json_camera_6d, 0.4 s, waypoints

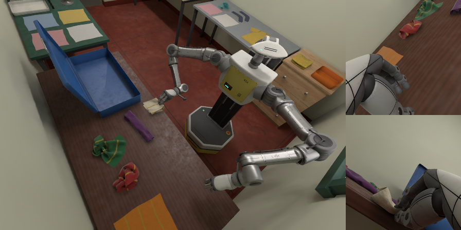R -97 -94 1216, -74 66 14, -34 -19 -92, 0, tips 17 44 134, 27 56 136, 7 56 136, -11 46 61. L 213 372 841, -14 53 84, 97 -8 22, 33, tips 15 -26 134, 26 -75 135, 7 -76 135, -11 -44 72. Base. Camera 1776, 14 -53 -84
{"right": {"position": [-0.097, -0.094, 1.216], "rotation": [0.579, 0.726, -0.371, -0.345, -0.194, -0.918], "gripper": 0.000, "thumb": [0.017, 0.044, 0.134], "index": [0.027, 0.056, 0.136], "middle": [0.007, 0.056, 0.136], "ring": [-0.011, 0.046, 0.061]}, "left": {"position": [0.213, 0.372, 0.841], "rotation": [-0.185, -0.845, 0.502, 0.972, -0.083, 0.218], "gripper": 0.033, "thumb": [0.015, -0.026, 0.134], "index": [0.026, -0.075, 0.135], "middle": [0.007, -0.076, 0.135], "ring": [-0.011, -0.044, 0.072]}, "base": [0.000, 0.000, 0.000]}

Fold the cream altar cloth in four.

{"right": {"position": [-0.098, -0.092, 1.219], "rotation": [0.579, 0.727, -0.370, -0.346, -0.191, -0.918], "gripper": 0.001, "thumb": [0.016, 0.040, 0.134], "index": [0.025, 0.062, 0.135], "middle": [0.006, 0.061, 0.135], "ring": [-0.011, 0.045, 0.067]}, "left": {"position": [0.213, 0.372, 0.841], "rotation": [-0.185, -0.846, 0.501, 0.972, -0.083, 0.219], "gripper": 0.033, "thumb": [0.015, -0.026, 0.134], "index": [0.026, -0.075, 0.135], "middle": [0.007, -0.075, 0.135], "ring": [-0.011, -0.044, 0.072]}, "base": [0.000, 0.000, 0.000]}
